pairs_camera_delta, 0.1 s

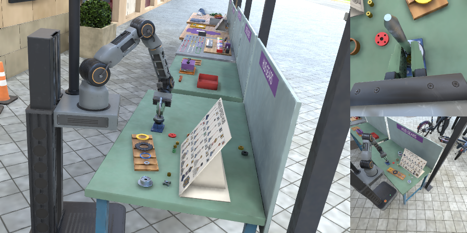R -78 -28 1845, -16 83 -53, -99 -15 6, 12. Base. Camera 1617, 11 -92 -37

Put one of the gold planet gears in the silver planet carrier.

position x=+0 y=+1 z=+0 rotation rx=+0.1 ry=+0.0 rz=+0.0 grip=+15
